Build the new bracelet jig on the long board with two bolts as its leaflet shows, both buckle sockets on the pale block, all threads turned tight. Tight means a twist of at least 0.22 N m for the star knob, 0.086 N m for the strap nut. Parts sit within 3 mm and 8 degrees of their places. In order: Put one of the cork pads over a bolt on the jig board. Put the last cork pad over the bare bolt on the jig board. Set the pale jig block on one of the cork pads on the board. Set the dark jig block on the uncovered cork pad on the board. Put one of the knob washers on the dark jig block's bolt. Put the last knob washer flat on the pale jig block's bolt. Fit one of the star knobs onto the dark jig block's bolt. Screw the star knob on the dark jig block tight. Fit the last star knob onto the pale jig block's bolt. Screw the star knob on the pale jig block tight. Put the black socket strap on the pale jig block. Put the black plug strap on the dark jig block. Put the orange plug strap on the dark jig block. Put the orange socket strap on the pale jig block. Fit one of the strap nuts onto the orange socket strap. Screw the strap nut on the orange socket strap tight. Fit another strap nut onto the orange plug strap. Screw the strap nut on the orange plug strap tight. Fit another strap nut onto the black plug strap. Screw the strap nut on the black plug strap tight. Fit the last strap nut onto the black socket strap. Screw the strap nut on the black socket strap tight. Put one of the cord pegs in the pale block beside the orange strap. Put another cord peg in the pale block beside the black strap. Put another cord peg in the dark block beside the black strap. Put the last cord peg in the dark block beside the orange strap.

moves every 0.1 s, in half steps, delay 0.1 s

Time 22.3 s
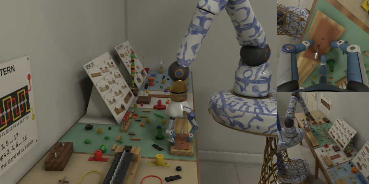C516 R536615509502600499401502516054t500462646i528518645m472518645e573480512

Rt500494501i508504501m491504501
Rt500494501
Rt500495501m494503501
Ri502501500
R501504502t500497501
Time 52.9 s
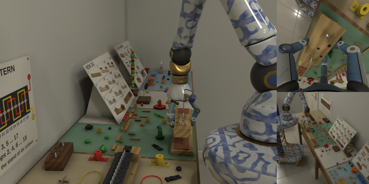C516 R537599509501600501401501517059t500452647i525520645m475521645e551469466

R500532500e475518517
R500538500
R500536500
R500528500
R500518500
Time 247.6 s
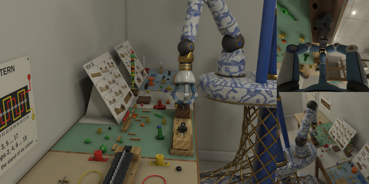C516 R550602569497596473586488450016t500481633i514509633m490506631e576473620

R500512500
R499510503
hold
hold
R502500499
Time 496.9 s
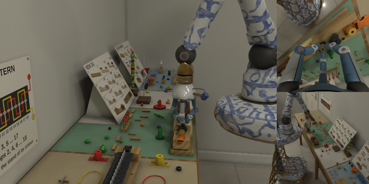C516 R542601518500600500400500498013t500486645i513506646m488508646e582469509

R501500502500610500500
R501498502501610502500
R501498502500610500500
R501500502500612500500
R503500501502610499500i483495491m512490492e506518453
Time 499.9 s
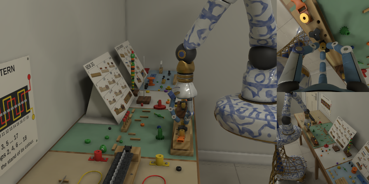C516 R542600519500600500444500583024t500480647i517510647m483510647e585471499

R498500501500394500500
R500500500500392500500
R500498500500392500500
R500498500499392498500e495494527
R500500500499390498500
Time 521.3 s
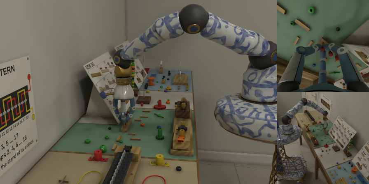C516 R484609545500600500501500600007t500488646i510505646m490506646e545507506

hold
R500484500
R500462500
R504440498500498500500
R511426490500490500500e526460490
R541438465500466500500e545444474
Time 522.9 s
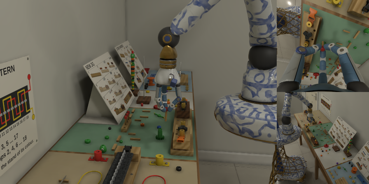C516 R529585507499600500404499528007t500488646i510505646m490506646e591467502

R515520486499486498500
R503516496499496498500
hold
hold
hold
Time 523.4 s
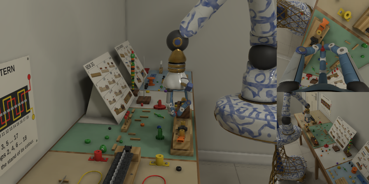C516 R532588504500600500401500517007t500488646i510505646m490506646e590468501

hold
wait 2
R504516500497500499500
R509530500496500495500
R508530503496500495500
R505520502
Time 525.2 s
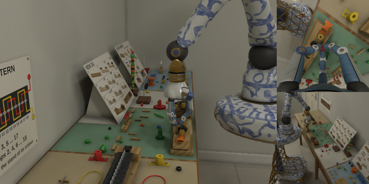C516 R534596504502600497401503517007t500488646i510505646m490506646e584471500

R500508500
R500516500
R500516500
R501514502
hold
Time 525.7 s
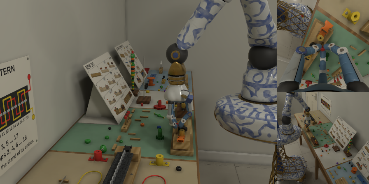C516 R534599504502600497401503517007t500488646i510505646m490506646e582473499

hold
R500500500
hold
hold
Rt500506497i492495495m507495496
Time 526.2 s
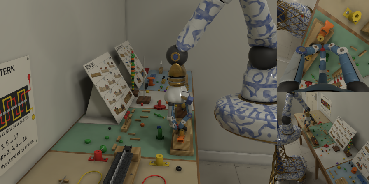C516 R534600504502600497401503517010t500486647i511506647m489506647e582473499

Rt500501500i499500500m501500500
Rt500499500i501500500m499500500
Rt500498500i501501500m499501500
Rt500498499i502501499m498501499
Rt500497500m498501500
Rt500497500i503502500m497502500
Ri504502500m497502500
hold
Rt500499500m498501500
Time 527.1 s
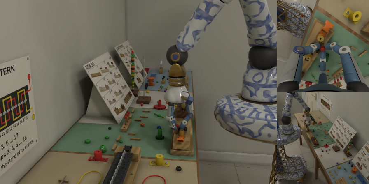C516 R534600504502600497401503517018t500482646i515508646m486508646e582473499

Ri501501500
hold
hold
R500484500t500499500
R497466504
R484464517500496500500
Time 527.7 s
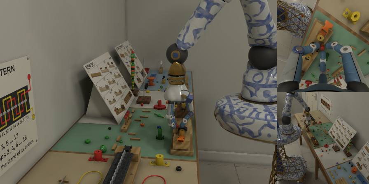C516 R534596505502600497401503517021t500481646i516509646m484509646e584471500

R465470534500492500500
R444486558500490500500e468512513
R428498577501486502500e447524514
R421504584503484501500
R422506586503484501500
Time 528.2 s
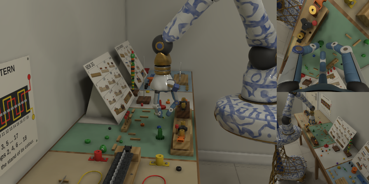C516 R518593521502600498400502506021t500481646i516509646m484509646e574475505

R422506586502482504500
R419506585502482504500
R419506585502484504500
R422506584502484504500
R432506575502486504500e451544537
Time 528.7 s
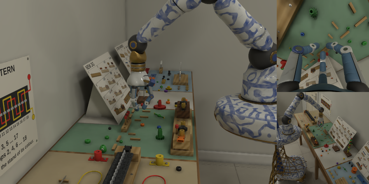C516 R496594545501600499401501489021t500481646i516509646m484509646e556486517

R443508561502488504500
R465514534
R488520512501498502500
R498514501m499500500
hold
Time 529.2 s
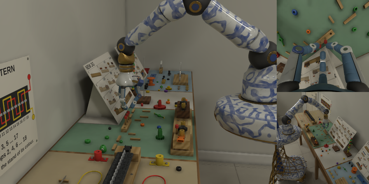C516 R488598554501600500401501483021t500481646i516509646m484509646e549493522

hold
hold
hold
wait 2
R493520495
R487540491
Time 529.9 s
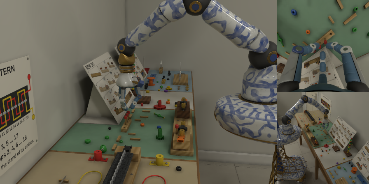C516 R488600553500600500401500483022t500481646i516509646m483509646e549494521

R488540494
R496528497
R500522500
R500520500
R500510500
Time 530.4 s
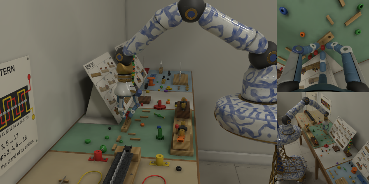C516 R486608552500600500401500483022t500481646i516509646m483509646e545499522

hold
hold
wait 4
Rt500504500i496498500m504498500
hold
Rt500504500
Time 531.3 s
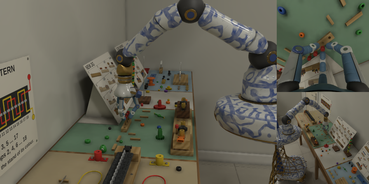C516 R486609552500600500401500484019t500483646i515508646m485508646e545500522

Rt500504500i496498500m504498500
Rt500504500i496498500m504498500
Rt500504500i496498500m504498500
Rt500500499i499499499m501499499
Rt500505498i493496496m507496496
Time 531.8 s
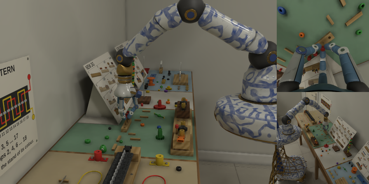C516 R486609552500600500401500484010t500487647i511506647m488507647e545499522

Rt500510495i487492492m513493492
Rt500513494i484491490m516491490
hold
Rt500511494
hold
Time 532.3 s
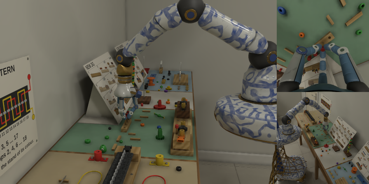C516 R486609552500600500401500484007t500488646i510506646m490506646e545500522

hold
R500484500
R500464500
R504442498
R512428492500502500500
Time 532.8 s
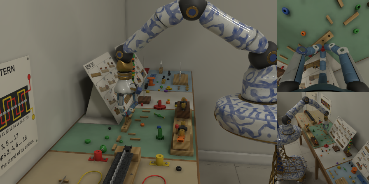C516 R486601552500600500401500484007t500489646i510506646m490506646e548495522

R540438468500508500500e544446468
R571458444500516500500e560440454
R587472432500520500500e571440453
R593480429501520497500
R593482429501520497500
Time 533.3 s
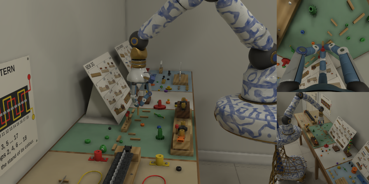C516 R505590538499600500400499498007t500489646i510506646m490506646e565479511

R592482427499520498500
R594482428499520498500
R591484430501520497500
R581488437501518497500
R568494448498514496500
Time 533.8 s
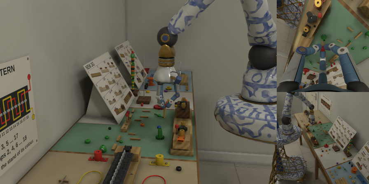C516 R529585519499600500401499516007t500489646i510506646m490506646e588467507

R541506469499508498500
R516518488
R503516496
R500506500499500498500
hold
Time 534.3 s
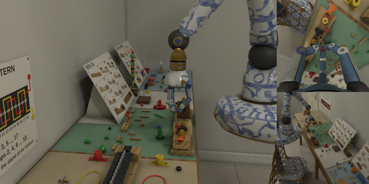C516 R534588515500600500402500520007t500489646i510506646m490506646e590466506

hold
hold
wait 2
R506518499499502498500e489506487
R511534499e481512484
R509532500e482510491
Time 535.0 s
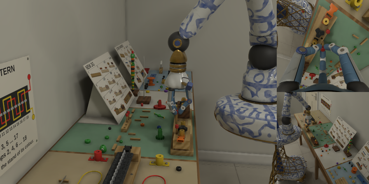C516 R536592514501600500402501521007t500489646i510506646m490506646e588468504

R504520500498500501500e487506495
R500514500
R500512500
R501508502
hold
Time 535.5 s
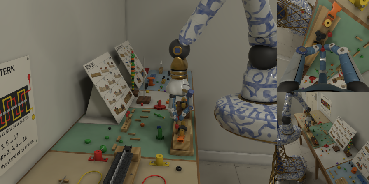C516 R536596514500600499402501520007t500489646i510506646m490506646e585469503

hold
hold
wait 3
R500508500
R500516500
R500516500
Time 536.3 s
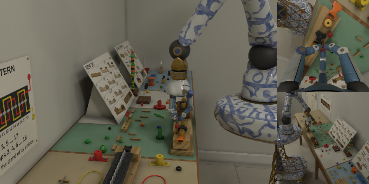C516 R536598514500600499402500521007t500489646i510506646m490506646e583470503

R500512500
hold
R500502500
hold
hold
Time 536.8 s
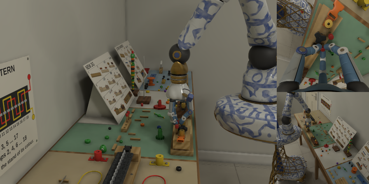C516 R536600514500600499402500520008t500488646i510506646m489506646e582471503

hold
Rt500506497i492496496m508495496
Rt500501500i499500500m501500500
Rt500499500i501500500m499500500
Rt500498500i501501500m499501500
Rt500498499i502501499m498501499
Rt500497499i502501499m498501499
Rt500497500i503502500m497502500
Ri503502500
Rt500498501
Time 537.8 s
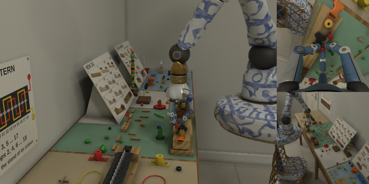C516 R536600514500600499402500520018t500483646i514508646m485508646e582471503

Ri502501501
hold
Rt500499500
hold
R500490500t500499500m499501500
R500476500
R493466508500498500500
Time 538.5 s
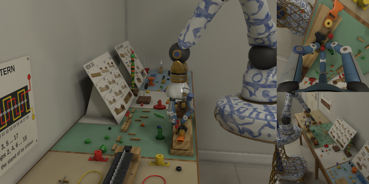C516 R536597514500600499402500520021t500482646i516509647m484509646e584470503

R476466525500494500500
R454478544500490500500
R434492565502486499500
R422502577502482499500
R417506582500482500500e431536522
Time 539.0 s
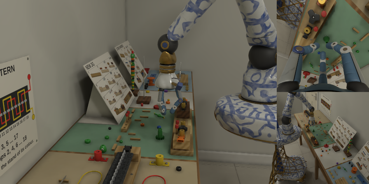C516 R522593528501600499400501509021t500481646i516509647m484510646e575472509

R417506582501482502500
R419504581501482502500
R419504581501482502500
R419506581501482502500
R424506574502482504500
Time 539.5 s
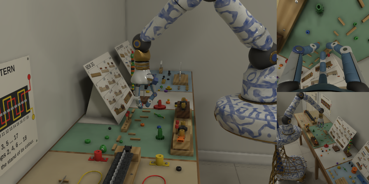C516 R500594551502600500400502492021t500481646i516509647m484510646e557485519

R434506562500486504500
R454512544499490503500
R479520521
R494518505
R500508500
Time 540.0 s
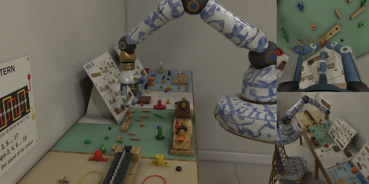C516 R489598561501600500401501484021t500481646i516509647m484510646e549493527

R502502499501500502500
hold
hold
hold
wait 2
R491520495e488518493
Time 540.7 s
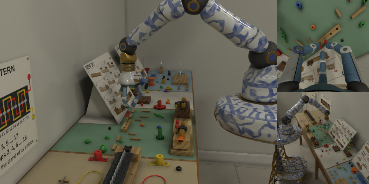C516 R489598561500600500401500484021t500481646i516509647m484510646e549493526

R485540492500498500500
R488540494
R496530497
R499524498
R500520500
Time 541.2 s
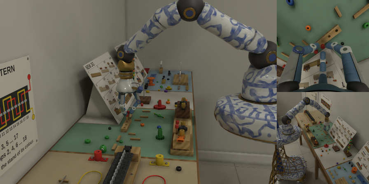C516 R487607560500600500401500483021t500481646i516509647m484510646e545499526

R501510502
hold
hold
R500500500
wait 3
Rt500505500i495497500m503498500
hold
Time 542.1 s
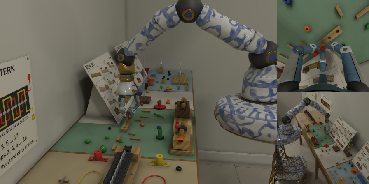C516 R487609560500600500401500483020t500482647i515509647m484509646e545500526

Rt500505500m504498500
Rt500505500i495497499m504498500
Rt500505500i495497499m504498500
Rt500501500i499499500m500499500
Rt500504497i493496496m506496496
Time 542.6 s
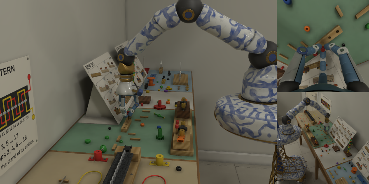C516 R487609560500600500401500483010t500488647i510506647m488508647e545500526

Rt500509494i487493491m512492492
Rt500513493i483491489m516491490
Ri485491490
hold
Rt500511494
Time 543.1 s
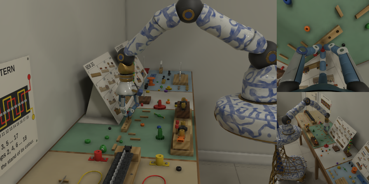C516 R487609560500600500401500483007t500489646i509505646m489507646e545500526

hold
hold
R500482500
R500462500
R504440500
R513428505500502500500
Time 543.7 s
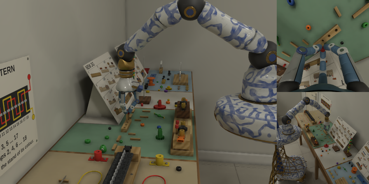C516 R487601560500600500401500483007t500489646i509505646m489507646e548495526

R550438516500508500500
R588458531502514499500e549440496
R605472539501516497500e554442501
R609480539499518498500e553446510
R610482540499518498500e555450514
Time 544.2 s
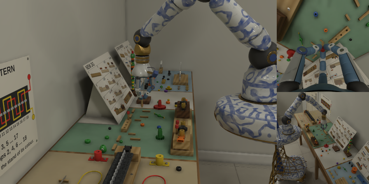C516 R510590568499600500400499496007t500489646i509505646m489507646e562479527

R612482540501518497500e556454515
R612484540501518497500e556458515
R610484540499516498500e555464518
R599486535499514498500
R582492527501512497500i485492491
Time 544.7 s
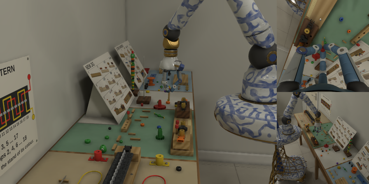C516 R540585578498600500401498511007t500489646i509505646m489507646e578467532

R548508517500508496500
R520520508501504497500
R504516503
hold
hold
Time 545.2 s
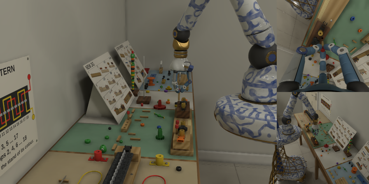C516 R546588580500600500401500515007t500489646i509505646m489507646e579467533

hold
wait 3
R502516499
R503530501
R502528499
R502522499
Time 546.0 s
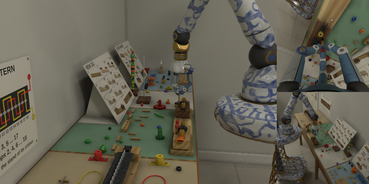C516 R546592581500600500401500515007t500489646i509505646m489507646e575469535

R502516499
R501512502
R500510500498502501500
R500508500
R500506500
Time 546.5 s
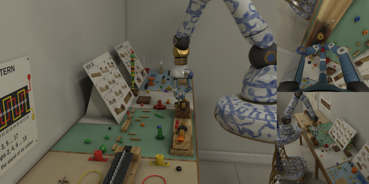C516 R547596580500600500401500516007t500489646i509505646m489507646e573470536

hold
hold
hold
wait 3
R500508500
R502514499
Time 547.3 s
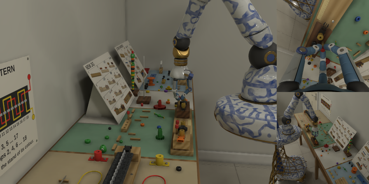C516 R547597580499600500401499516007t500489646i509505646m489507646e572471537

R502516499
R501514502
hold
Ri485493491m515491491
hold
